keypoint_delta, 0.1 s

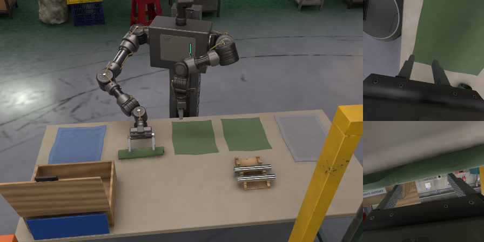R -181 1213 1266, 11 32 -94, 99 -1 11, 108. L 12 1181 1515, 0 100 0, 11 0 -99, 42. Base. Camera 1259, 1 63 78, 100 -1 0

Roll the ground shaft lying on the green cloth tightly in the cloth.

R499500515500497498500497498 L500500500 B500500500
